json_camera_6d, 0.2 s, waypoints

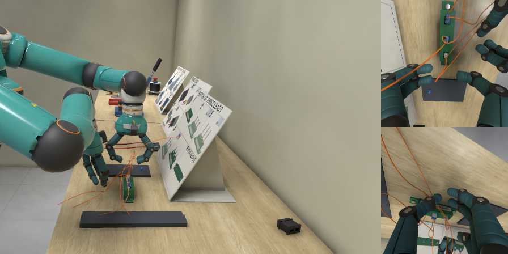R -249 147 1049, 16 91 39, -61 -22 76, 10, tips 0 -14 146, 12 13 147, -12 13 146. L -180 105 1114, -9 97 22, -98 -5 -19, 40, tips 0 29 130, 12 -28 131, -12 -28 131. Base. Camera 435, 9 -97 -22
{"right": {"position": [-0.249, 0.147, 1.049], "rotation": [-0.780, 0.357, -0.515, -0.606, -0.223, 0.764], "gripper": 0.010, "thumb": [0.000, -0.014, 0.146], "index": [0.012, 0.013, 0.147], "middle": [-0.012, 0.013, 0.146]}, "left": {"position": [-0.180, 0.105, 1.114], "rotation": [0.176, 0.237, -0.956, -0.980, -0.049, -0.192], "gripper": 0.040, "thumb": [0.000, 0.029, 0.130], "index": [0.012, -0.028, 0.131], "middle": [-0.012, -0.028, 0.131]}, "base": [0.000, 0.000, 0.000]}

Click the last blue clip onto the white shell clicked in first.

{"right": {"position": [-0.249, 0.146, 1.049], "rotation": [-0.780, 0.357, -0.515, -0.606, -0.222, 0.764], "gripper": 0.010, "thumb": [0.000, -0.014, 0.146], "index": [0.012, 0.014, 0.146], "middle": [-0.012, 0.013, 0.146]}, "left": {"position": [-0.183, 0.102, 1.129], "rotation": [0.176, 0.237, -0.955, -0.980, -0.050, -0.193], "gripper": 0.039, "thumb": [0.000, 0.029, 0.130], "index": [0.012, -0.028, 0.131], "middle": [-0.012, -0.028, 0.131]}, "base": [0.000, 0.000, 0.000]}
